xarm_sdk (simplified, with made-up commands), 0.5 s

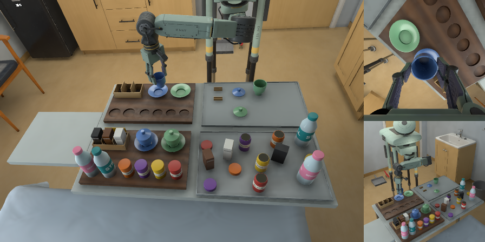R 630 -309 126, 0 1 -100, 80 -61 -1, 57. Base. Camera 1445 16 804, -63 -19 -76, -18 98 -10
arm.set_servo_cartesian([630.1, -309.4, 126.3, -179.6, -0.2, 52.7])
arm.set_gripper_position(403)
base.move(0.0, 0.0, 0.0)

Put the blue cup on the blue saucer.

arm.set_servo_cartesian([627.5, -329.4, 101.3, -180.1, 0.1, 52.7])
arm.set_gripper_position(375)
base.move(-0.2, 0.1, 0.0)
